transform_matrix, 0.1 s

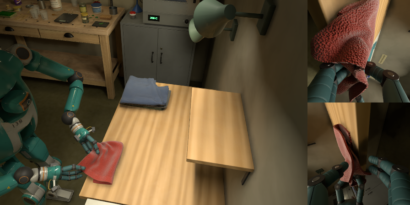R 434 -101 817, 78 50 -38, -44 -1 -90, 42, tips 0 -31 145, 12 29 147, -12 29 147. L 475 4 835, 79 -48 -40, 44 -1 90, 2, tips 0 10 144, 12 -10 146, -12 -9 146. Base. Camera 865 -614 1783, -13 74 -66, 98 20 3
right matrix: 0.447 -0.440 0.779 0.434 -0.869 -0.005 0.496 -0.101 -0.214 -0.898 -0.385 0.817; gripper: 0.042; thumb: 0.000 -0.031 0.145; index: 0.012 0.029 0.147; middle: -0.012 0.029 0.147
left matrix: 0.433 0.443 0.785 0.475 0.879 -0.014 -0.477 0.004 -0.200 0.896 -0.396 0.835; gripper: 0.002; thumb: 0.000 0.010 0.144; index: 0.012 -0.010 0.146; middle: -0.012 -0.009 0.146
base: 0.000 0.000 0.000

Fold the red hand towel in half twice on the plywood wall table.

right matrix: 0.447 -0.440 0.779 0.424 -0.869 -0.005 0.495 -0.100 -0.214 -0.898 -0.384 0.816; gripper: 0.049; thumb: 0.000 -0.035 0.145; index: 0.012 0.033 0.147; middle: -0.012 0.032 0.147
left matrix: 0.433 0.442 0.786 0.476 0.879 -0.014 -0.477 0.004 -0.200 0.897 -0.394 0.836; gripper: 0.000; thumb: 0.000 -0.016 0.129; index: 0.012 0.011 0.135; middle: -0.012 0.012 0.135
